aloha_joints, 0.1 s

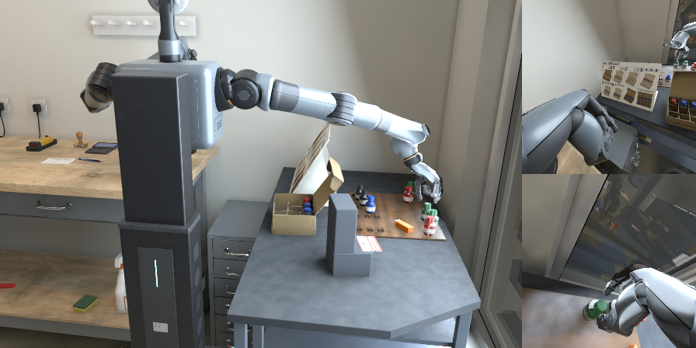R joints 11 80 -32 36 -118 59 -98, 314 -824 90, 0 1 -100, -40 -91 -1, 21, tips 16 20 123, 26 72 125, 6 44 75, -13 40 66. L joints 52 47 -34 136 74 -86 54, 419 -17 396, -26 -19 -95, -78 62 9, 0, tips 24 -44 80, 23 -47 124, 6 -44 75, -13 -40 67. Torso joints 772. Base. Camera -1327 -502 723, 93 16 -33, 17 -99 0
[0.907, 0.824, -0.593, 2.380, 1.289, -1.500, 0.949, 0.00, 0.024, -0.044, 0.080, 0.023, -0.047, 0.124, 0.006, -0.044, 0.075, -0.013, -0.040, 0.067, 0.188, 1.389, -0.555, 0.628, -2.052, 1.025, -1.705, 0.22, 0.016, 0.020, 0.123, 0.026, 0.072, 0.125, 0.006, 0.044, 0.075, -0.013, 0.040, 0.066, 0.772, 0.000, 0.000, 0.000]

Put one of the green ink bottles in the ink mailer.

[0.906, 0.825, -0.592, 2.381, 1.290, -1.500, 0.948, 0.00, 0.023, -0.044, 0.081, 0.023, -0.048, 0.124, 0.006, -0.044, 0.075, -0.013, -0.040, 0.067, 0.221, 1.344, -0.569, 0.571, -2.077, 1.000, -1.714, 0.19, 0.017, 0.023, 0.123, 0.026, 0.069, 0.125, 0.006, 0.044, 0.074, -0.013, 0.040, 0.066, 0.772, 0.000, 0.000, 0.000]
